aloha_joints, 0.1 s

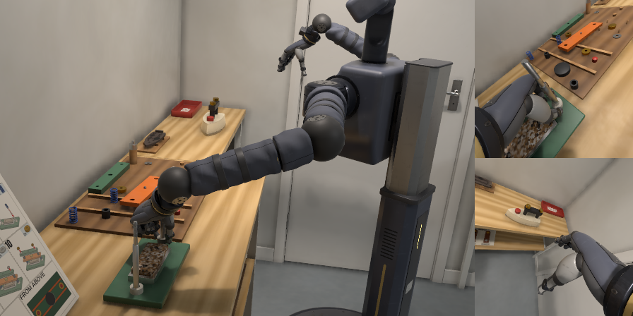R joints 90 65 -61 107 -106 88 -142, 539 -324 279, 0 0 -100, 100 1 0, 96, tips 15 -12 123, 21 106 124, 4 106 125, -13 107 122, -28 104 102. L joints 88 123 -108 77 138 -60 -54, 199 680 43, 3 -31 -95, -99 -10 0, 11, tips 16 -28 125, 15 -63 125, 6 -44 67, -10 -41 60, -21 -40 54. Torso joints 672. Base. Camera -587 1397 621, 59 -74 -33, -77 -64 6
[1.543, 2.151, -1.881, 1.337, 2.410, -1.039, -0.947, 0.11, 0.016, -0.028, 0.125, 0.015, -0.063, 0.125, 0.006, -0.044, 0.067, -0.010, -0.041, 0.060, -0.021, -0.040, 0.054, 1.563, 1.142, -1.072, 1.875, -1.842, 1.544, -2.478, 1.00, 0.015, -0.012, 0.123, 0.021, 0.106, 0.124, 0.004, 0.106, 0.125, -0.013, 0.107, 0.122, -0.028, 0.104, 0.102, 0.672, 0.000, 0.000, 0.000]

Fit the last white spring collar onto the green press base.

[1.560, 2.146, -1.911, 1.329, 2.412, -1.026, -0.960, 0.00, 0.016, -0.035, 0.124, 0.016, -0.057, 0.124, 0.006, -0.044, 0.067, -0.010, -0.042, 0.059, -0.021, -0.040, 0.054, 1.564, 1.141, -1.071, 1.874, -1.842, 1.544, -2.478, 1.00, 0.015, -0.012, 0.123, 0.021, 0.106, 0.124, 0.004, 0.106, 0.125, -0.013, 0.107, 0.122, -0.028, 0.104, 0.102, 0.672, 0.000, 0.000, 0.000]
